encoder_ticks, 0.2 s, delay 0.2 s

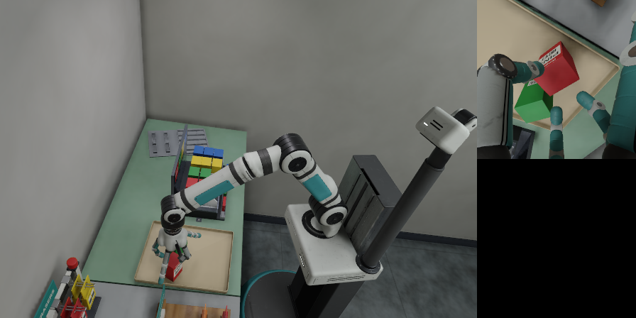R joints -5 32 93 0 56 44, 633 56 132, 0 0 -100, 78 -62 0, 58, tips 0 -37 147, 112 -37 130, 21 30 147, -22 31 147, -112 -36 130. Torso joints 683. Base. Camera 654 774 1228, -21 -73 -65, -98 16 13
1985,2409,3101,2049,2684,2547,58,0,-37,147,112,-37,130,21,30,147,-22,31,147,-112,-36,130,683,0,0,2048

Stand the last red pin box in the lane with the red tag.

1986,2428,3102,2049,2663,2546,58,0,-37,147,112,-36,130,22,30,147,-22,30,146,-114,-37,128,683,0,0,2048
